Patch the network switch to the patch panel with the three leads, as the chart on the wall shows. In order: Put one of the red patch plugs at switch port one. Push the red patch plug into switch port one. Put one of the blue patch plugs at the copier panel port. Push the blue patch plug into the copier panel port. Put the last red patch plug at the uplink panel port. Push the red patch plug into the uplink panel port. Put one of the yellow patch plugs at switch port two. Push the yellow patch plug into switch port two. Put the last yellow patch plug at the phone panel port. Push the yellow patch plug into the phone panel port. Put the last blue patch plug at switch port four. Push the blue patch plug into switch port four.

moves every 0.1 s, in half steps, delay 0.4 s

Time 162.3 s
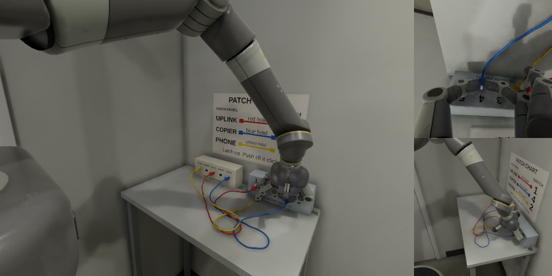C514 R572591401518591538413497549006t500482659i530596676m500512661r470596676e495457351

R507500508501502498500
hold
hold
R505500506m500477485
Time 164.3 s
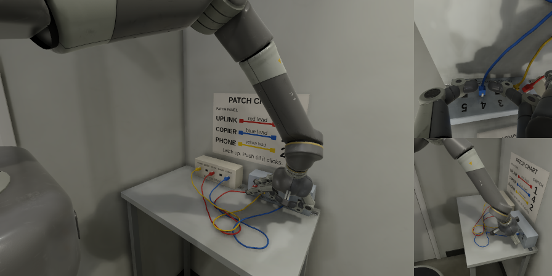C514 R570593399511588545417483553018t500478658i530625656m500520660r470619662e502458345

Rt500504500m500496500
R498498503t500502499i500500499m500496498r500504496
R500500503t500501500i500501499m500499500r500505496
R504500505t500501499i500501499m500496498r500504496
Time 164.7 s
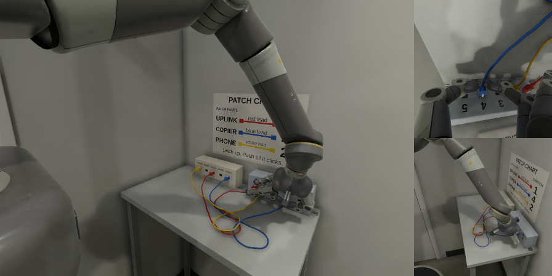C514 R570594399511588545418482555013t500481658i530624658m500517660r470619662e502457345

R505498509t500504497i500499501m500492496r500500499
R507498511t500501500i500503497m500499500r500504497
R509496512t500500501i500504496m500502502
R509496515i500504496m500503503r500505496
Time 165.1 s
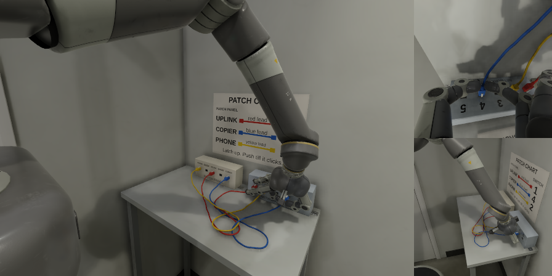C514 R569594400512588545420482557005t500484658i530621660m500513659r470620661e501457346

R509496517t500500502i500505496m500503502r500505496
R511494519
Ri500504497m500501500
Rt500499502i500501499m500499499
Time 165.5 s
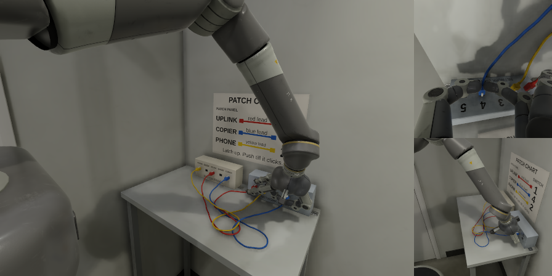C514 R570593401512589545420483557003t500485657i530621660m500511659r470620661e501458346

R505496514t500498502
Rt500498503
Rt500493503m500504500
R503494510t500483502i500502498m500513500
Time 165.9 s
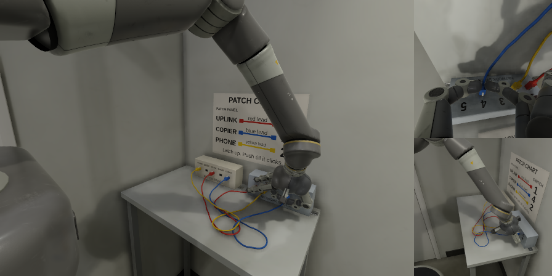C514 R571593401512589544420483557004t500486657i530625657m500514661r470623659e501459347

R499492504t500473503m500521500
R500488500t500468509m500526512
R496484495t500472511m500519512
R490470490t500489508
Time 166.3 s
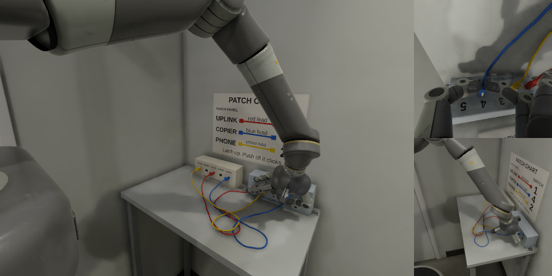C514 R571593402512589545420482557004t500485657i530623658m500513660r470623659e501459347

R483456489t500500504
R466454481497502498500
R450458473494504495500t500501502
R433458468493504492500t500503499
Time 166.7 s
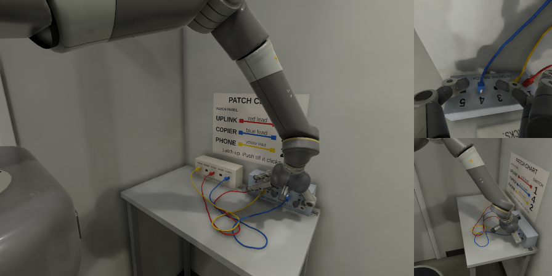C514 R571591402513588545420483557060t500456665i530623659m500540669r470623659e500456346

R425458462493504492500t500502499
R421460459492504494500e431434487
R425464462491504493500
R440472473492502494500
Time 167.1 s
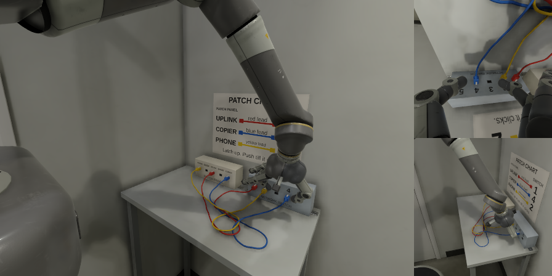C514 R563581397515589543420485558066t500454671i530623659m500543672r470623659e493444344

R459482481495502496500
R481492488
R495498496
hold
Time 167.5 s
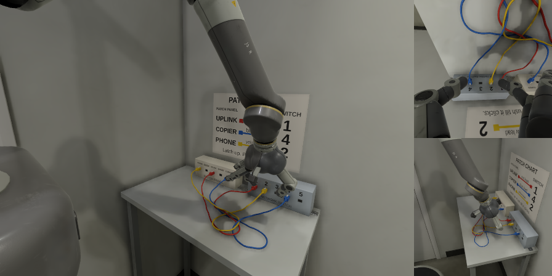C514 R547572389522590538421493561064t500455670i530623659m500543672r470623659e479429341

hold
hold
hold
hold
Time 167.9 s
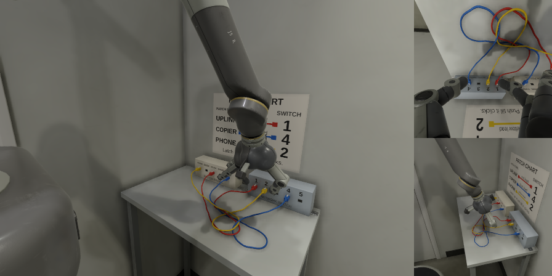C514 R542569386524590536422496562064t500456670i530623659m500543672r470623659e474425339

hold
hold
hold
hold
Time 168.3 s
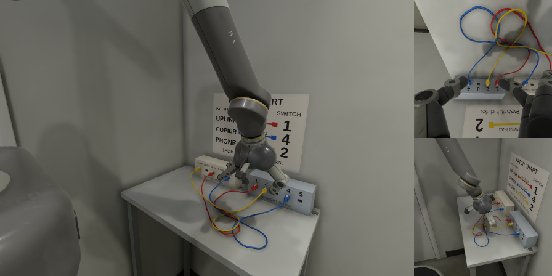C514 R542569386524590536422496562064t500456670i530623659m500543672r470623659e474425339

hold
hold
hold
hold
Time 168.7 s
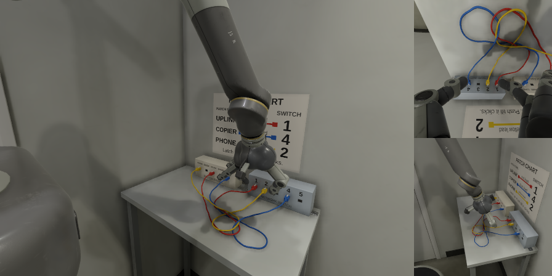C514 R542569386524590536422496562064t500456670i530623659m500543672r470623659e474425339

done
